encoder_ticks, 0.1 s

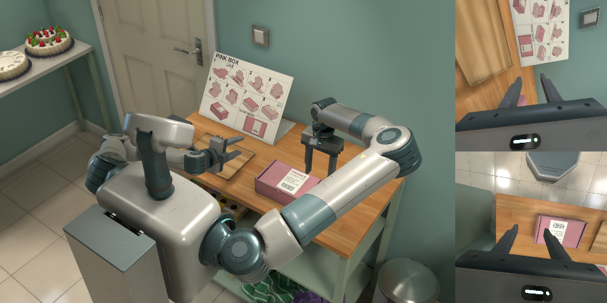R joints 116 29 -118 100 110 -72 63, 609 -146 208, 0 0 -100, 0 100 0, 70. L joints 48 48 -73 135 -9 -84 -10, 637 213 148, 94 1 -34, 34 1 94, 50. Torso joints 711. Base. Camera -467 -660 1301, 59 49 -64, 61 -79 -5
3362,2375,706,3187,3300,1225,2762,70,2599,2596,1220,3585,1948,1088,1931,50,711,0,0,2048

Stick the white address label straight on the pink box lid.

3368,2387,707,3191,3302,1217,2754,70,2599,2596,1220,3584,1949,1088,1932,50,711,0,0,2048
